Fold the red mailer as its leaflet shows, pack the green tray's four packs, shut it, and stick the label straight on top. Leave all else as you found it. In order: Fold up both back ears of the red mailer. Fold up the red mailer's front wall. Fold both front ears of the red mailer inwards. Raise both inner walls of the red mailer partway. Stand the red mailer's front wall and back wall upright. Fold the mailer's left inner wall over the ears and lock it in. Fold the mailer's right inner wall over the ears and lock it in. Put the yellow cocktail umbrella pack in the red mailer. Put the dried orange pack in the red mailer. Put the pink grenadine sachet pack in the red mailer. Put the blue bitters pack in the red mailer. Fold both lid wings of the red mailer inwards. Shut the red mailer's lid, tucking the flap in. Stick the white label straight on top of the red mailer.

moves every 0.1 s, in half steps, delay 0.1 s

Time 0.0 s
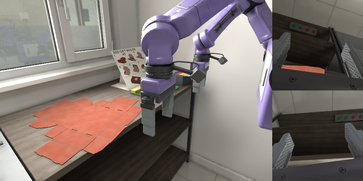C520 R573568428500600500444500417094e637472464 L514560342500600500444500417094e586464355

hold
B504500503
B514500510
B528500520
B542501530
L491504503 B553502539
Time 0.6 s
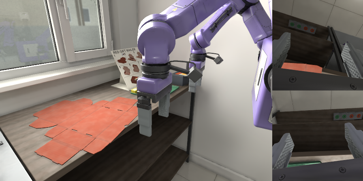C520 R563568430499600500448500415094e625472469 L508559341500600500448500415094e579464357

B561503545
B565503547
B567503546
R500500498 B564503544
B558502541
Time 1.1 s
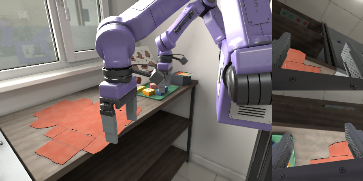C520 R525568433500600500462500407094e581472481 L485560336500600500462500407094e554464364

B548502534
B537501526
B523501516
L506498501
hold
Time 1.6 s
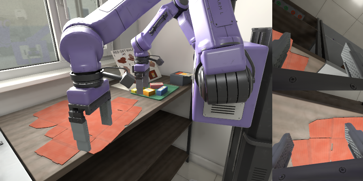C520 R506568432500600500470500405094e558472485 L474560332501600500470500405094e541464365

hold
hold
hold
hold
hold
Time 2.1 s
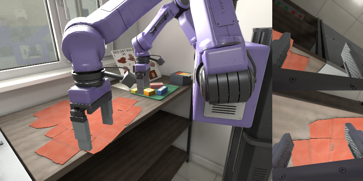C520 R507568432500600500470500405094e558472485 L475560333500600500469500405094e541464365

hold
hold
hold
R489504504500484500500 L488506510500516500500
R478508510500466500500 L476512522500536500500
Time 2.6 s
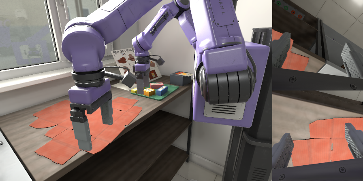C520 R507568432500600500471500404094e558472485 L475560333500600500468500405094e541464365

R460514517500442500500 L459520539500564500500
R447520523500426500500e456550541 L446526552500584500500
R439522526498416502500e452560544 L437528560502594500500
R436522528498412502500e454564545 L434530562502598500500
R438520528500412502500e459562538 L437528560502598500500
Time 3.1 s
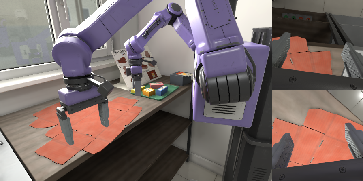C520 R496572437500600499525499403094e549483493 L463565344501600500420501441094e532465359

R438520528500410502500e462564532 L437530560502598500500
R441522526500410502500e465562526 L437530560502598500500
R438522528499410504500e468562523 L437530560504598503500
R438522528499412504500e468562519 L437530560504600503500
R438522528499412504500e471562515 L437528560504598503500
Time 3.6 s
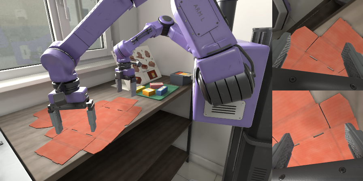C520 R483576443500600498577499436094e542494498 L451572356501600501400501505094e520468354

R441522526502412502500e472560509 L437528560502598502500
R439522526501410504500 L437530560502598502500
R439522526499410504500 L437530560504598503500e436550493
R439522526499410504500 L435530560504598503500
R439522526499412504500 L437530560504598503500
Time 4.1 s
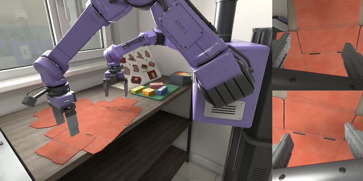C520 R470581449499600497600501500094e536508500 L437578369502600502431500573094e506477350

R439522526501410504500e475556490 L437530560503598505500
R438522528501410504500e476558488 L437530560503598505500
R438522528501410504500 L437530560503598505500
R439520526499412504500 L436530562504598503500
R441520526499414506500 L439530558504596503500
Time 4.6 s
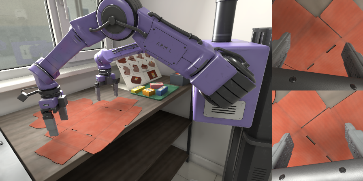C520 R456586455499600497577503563094e530520498 L423585383502600503500497600094e493492351

R450518522499426506500 L447526550504582503500
R463514516501442504500 L461520538502564502500
R478506508502466502500 L478512523502536502500
L492504511502516502500
hold
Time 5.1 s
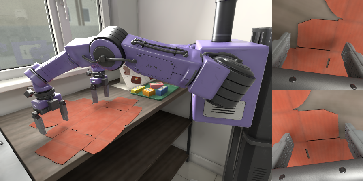C520 R447590459499600496541504591094e526527492 L413590392503600504549496587094e485510356

hold
L500500500
hold
R500502500
Re502502502 L500502500e499494506
Re500496502 Le497488508
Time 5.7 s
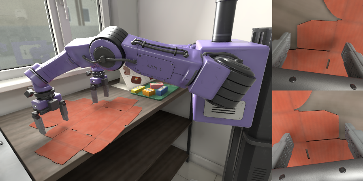C520 R447590459498600496541504591094e526527492 L413590392502600504550495587094e485510356

Re500486502 Le497482508
Re500480500 Le495480505
Re498478498 Le495480503
Re498478498 L500498500e495480503
R500500500e498480498 Le495484503
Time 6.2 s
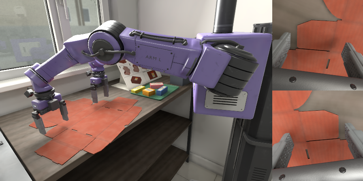C520 R447590459498600496541504591094e525523491 L413590392502600504550495587094e484506357

Re500482498 Le497486504
R500498500
hold
hold
L500498500
hold
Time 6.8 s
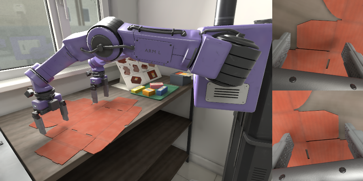C520 R447589459498600496541504591094e525521491 L413590392502600504550495587094e483505358

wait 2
R504514499 L504512499
R507526495 L506526499
R511538494 L511536498498500500500
R509536493 L511536498
R504526490 L511524504
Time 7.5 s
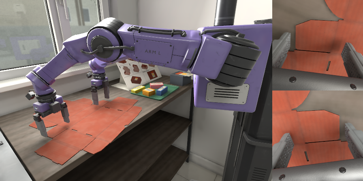C520 R448593458498600496541504591094e525522491 L414593392502600504550495587094e483505358

R498510487500500502500 L510510510
R497496483499500504500 L507494507502500502500
R497486481501500508500 L502484498505500507500
R496474477505502517500 L500472486511498516500e505434460
R497464469508504526500e512472524 L503464482517496521500e511422439
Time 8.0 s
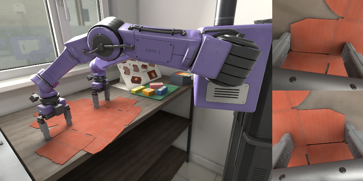C520 R448595456497600497541504591094e525523491 L415595392500600504550497587094e484504357

R496454455505510531500 L507454481522492524500e515420423
R491448446501514531500 L511450486523488520500e518436422
R484444442496512524500 L513446504520488512500e516454432
R479444444491506515500 L518446525516492501500e512472453
R474456439486502508500 L524456547515498495500
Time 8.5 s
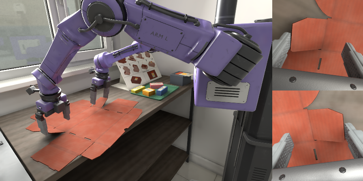C520 R446584446476597502546510588094e526515493 L417584389484597518544491589094e487487341

R468472438484500507500 L529470556514500492500
R469488444484500507500 L529488558514500492500
R472498450486500508482 L525500553514500492482
R476512461484500507500 L517512544516500493500
R479522468484500507482 L514522537516500493479
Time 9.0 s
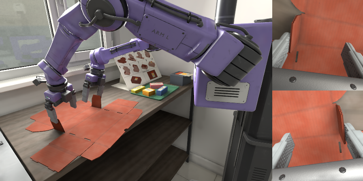C520 R440580434471595492546521586076e523516487 L423580401489595528543479588076e487487341

R482534473486500508500 L511534530514500492500
R484540475489500506491e497536491 L511542528514500492491e484544489
R487546480491500505500 L508546522e483544493
R489544484 L507544517
R492532488 L504532511
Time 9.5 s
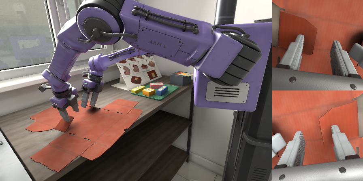C520 R436588428467593483545531584050e523523484 L425587407494593536542469586049e484495340

R499516494
R509488495502500500500 L507494497494500501500
R524464490504500499500 L514476490487502504505
R550444480509500495500e505458519 L529464483479502506500
R578438473511500494500e508448522 L547462474472502507513
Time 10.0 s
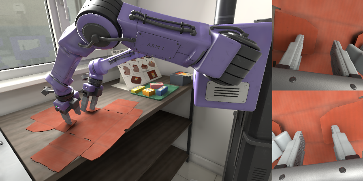C520 R438587426467593484545530584050e523520485 L427588407493594532543474587055e485491342

R602456465513500494500e510448522 L560486468466502506500
R616480461513500494490e511450518 L562514468464504506512
R623502458514498492500e507460507 L553534473469504505500
R623510460514498492483e504466501 L536532480477502504500
R621512460514498492500e500468490 L520522487487500502500
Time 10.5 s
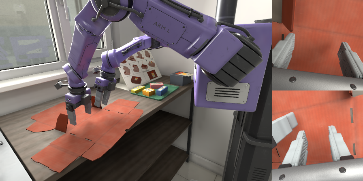C520 R461581418471595493545520587028e525510488 L439589401488599510545497589080e492480351

R621514456516500493487e496466477
R617520447516500493500e489472459
R608530438514500490485e482480440
R592540425514500490500e476492417
R575550418514498492500e474506402
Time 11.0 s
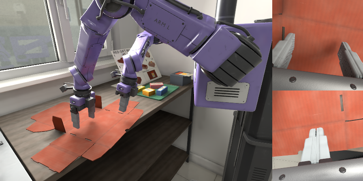C520 R486585407476597503546508589000e522504479 L441590400487599506545500589080e492480353

R554546424511498494500e478516403
R537538439507498495500e486518427
R518522465505500497500e493514458
hold
hold
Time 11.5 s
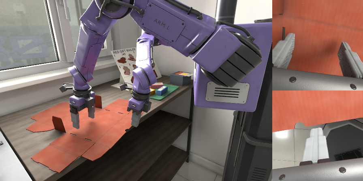C520 R496593393480597510545500589000e519507464 L441591400487599506545500589080e492480353

hold
hold
R500528500 L502514500
R499554504500502500500 L504528501
R493552507 L506540503500502500500
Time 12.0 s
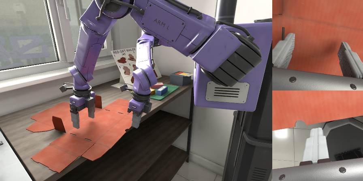C520 R496596393480597510545500589000e518509463 L441592400487599506545500589080e492481354

R486524510 L504538503
R487492506 L504526501
R491472505e502490513
R485454505e504480515
R478444510e505474517
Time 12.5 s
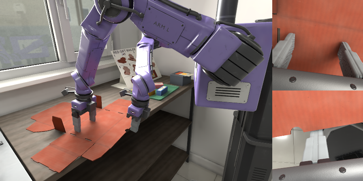C520 R494598394480597510546500589000e518509464 L441595400486599507546500589080e491482354

R464438518502500502500e507468519
R451440524503500507500
R436450529503500509500
R429462532503500509500 L502522498
R429478532505500509500e503496517
